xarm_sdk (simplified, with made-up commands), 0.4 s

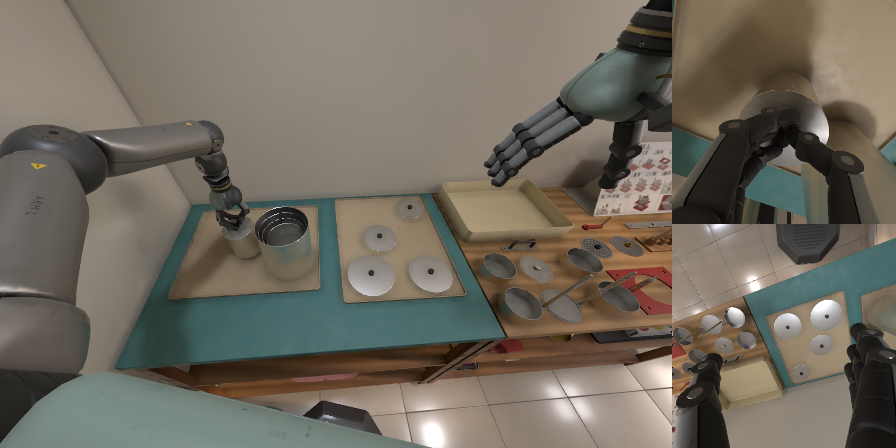R 472 -236 549, 0 0 -100, 0 100 0, 126, tips 0 -75 145, 23 74 147, 0 74 147, -23 74 147. L 614 450 158, -2 2 -100, 61 -79 -3, 6, tips 0 10 143, 23 6 140, 0 -14 147, -23 -7 147. Base. Camera 135 16 753, 66 12 -74, 18 -98 0
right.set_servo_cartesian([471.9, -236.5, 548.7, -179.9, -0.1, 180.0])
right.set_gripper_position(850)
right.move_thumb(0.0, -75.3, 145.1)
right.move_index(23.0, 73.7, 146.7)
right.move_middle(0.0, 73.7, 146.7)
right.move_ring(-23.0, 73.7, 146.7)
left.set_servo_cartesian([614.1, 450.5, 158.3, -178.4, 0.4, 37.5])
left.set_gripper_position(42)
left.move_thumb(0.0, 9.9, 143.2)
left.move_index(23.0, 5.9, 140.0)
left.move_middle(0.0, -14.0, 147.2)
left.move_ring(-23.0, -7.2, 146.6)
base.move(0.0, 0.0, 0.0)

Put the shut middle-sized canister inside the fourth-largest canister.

right.set_servo_cartesian([471.5, -236.8, 548.7, -179.9, -0.1, 180.0])
right.move_index(23.0, 73.6, 146.8)
right.move_middle(0.0, 73.6, 146.8)
right.move_ring(-23.0, 73.6, 146.8)
left.set_servo_cartesian([614.9, 448.0, 205.0, -176.6, 1.2, 37.5])
left.set_gripper_position(0)
left.move_thumb(0.0, -10.9, 131.7)
left.move_index(23.0, 5.6, 140.5)
left.move_middle(0.0, 6.8, 137.3)
left.move_ring(-23.0, 8.0, 139.4)
